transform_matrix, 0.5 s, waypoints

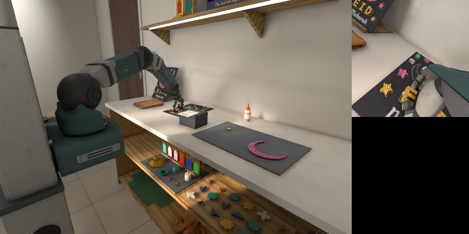R 737 372 4, -3 24 -97, 99 15 0, 19, tips 17 23 107, 17 69 108, 6 45 64. Base. Camera -72 -582 379, 61 73 -32, 76 -65 -2
matrix: -0.148 0.988 -0.035 0.737 0.958 0.152 0.244 0.372 0.246 0.003 -0.969 0.004; gripper: 0.019; thumb: 0.017 0.023 0.107; index: 0.017 0.069 0.108; middle: 0.006 0.045 0.064
base: 0.000 0.000 0.000

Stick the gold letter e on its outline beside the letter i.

matrix: -0.147 0.989 -0.034 0.737 0.958 0.151 0.243 0.372 0.246 0.003 -0.969 0.002; gripper: 0.021; thumb: 0.017 0.020 0.107; index: 0.017 0.071 0.107; middle: 0.006 0.044 0.065
